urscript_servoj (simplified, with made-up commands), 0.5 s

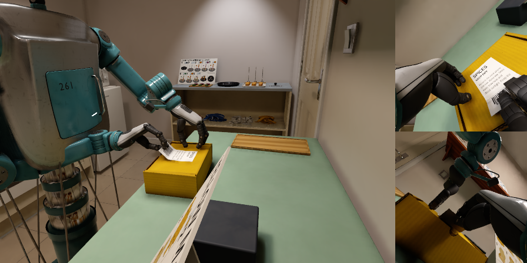R joints -1 2 -60 99 -103 -62 89, 392 19 887, 86 -5 -50, 50 0 87, 0, tips 15 41 124, 21 52 125, 4 52 125. L joints 38 22 -52 115 8 -92 54, 470 83 875, 3 -1 -100, -100 4 -3, 30, tips 15 -24 124, 21 -69 125, 4 -69 125. Torso joints 312. Base. Camera 639 -614 1162, -20 93 -32, 98 20 -3
right: servoj([-0.0255, 0.0418, -1.0488, 1.7288, -1.7891, -1.0825, 1.5543])
right: rq_move(255)
right: set_thumb([0.015, 0.041, 0.124])
right: set_index([0.021, 0.052, 0.125])
right: set_middle([0.004, 0.052, 0.125])
left: servoj([0.6693, 0.3825, -0.9114, 2.0140, 0.1456, -1.6072, 0.9419])
left: rq_move(175)
left: set_thumb([0.015, -0.024, 0.124])
left: set_index([0.021, -0.069, 0.125])
left: set_middle([0.004, -0.069, 0.125])
set_torso([0.312])
set_base([0.000, 0.000, 0.0000])

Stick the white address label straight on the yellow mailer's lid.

right: servoj([-0.0082, 0.0435, -1.0521, 1.7658, -1.7488, -1.0788, 1.5043])
right: set_thumb([0.017, 0.055, 0.118])
right: set_index([0.020, 0.042, 0.122])
right: set_middle([0.005, 0.048, 0.122])
left: servoj([0.6585, 0.3826, -0.9252, 1.9919, 0.1285, -1.5839, 0.9449])
left: rq_move(179)
left: set_thumb([0.016, -0.027, 0.124])
left: set_index([0.020, -0.071, 0.126])
left: set_middle([0.004, -0.069, 0.126])
